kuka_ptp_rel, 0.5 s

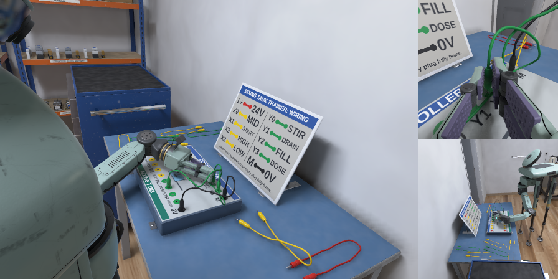R joints -82 65 70 79 42 85 74, 725 199 91, 33 -92 -19, -94 -34 2, 11. Torso joints 580. Base. Camera 168 -282 560, 68 60 -43, 68 -73 6

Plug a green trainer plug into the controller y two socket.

PTP_REL {A1 -0.33, A2 -0.10, A3 2.05, A4 -0.23, A5 1.15, A6 -0.54, A7 1.44}
GRIP(0.2)
SET_torso({t1 1.4})
